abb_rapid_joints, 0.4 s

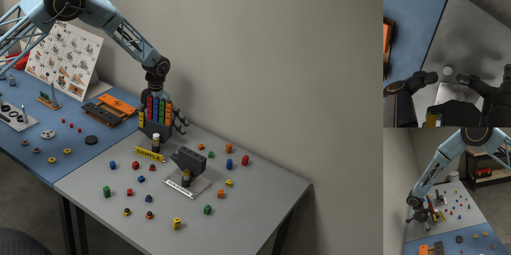R joints -5 46 12 93 -14 42 57, 766 168 36, 1 -1 -100, 85 -53 1, 37, tips 0 -31 158, 30 125 157, 0 29 160, -30 125 157. Torso joints 449. Base. Camera 399 -1164 1022, 30 76 -58, 94 -32 7
MoveAbsJ [-5.2,45.9,12.3,93.1,-14.4,42.0,56.6], vmax, fine, tool0;
g_MoveTo 37.1;
Set_thumb [0.0,-31.1,157.8];
Set_index [30.3,124.6,156.7];
Set_middle [0.0,29.3,160.0];
Set_ring [-30.3,124.8,156.9];
Set_torso [448.6];
Set_base [0.0,0.0,0.0];

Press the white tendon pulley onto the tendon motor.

MoveAbsJ [-5.3,46.8,11.9,93.4,-14.4,40.6,56.7], vmax, fine, tool0;
g_MoveTo 37.2;
Set_thumb [0.0,-31.0,157.9];
Set_index [30.3,124.7,156.6];
Set_middle [0.0,29.8,160.0];
Set_ring [-30.3,124.9,157.2];
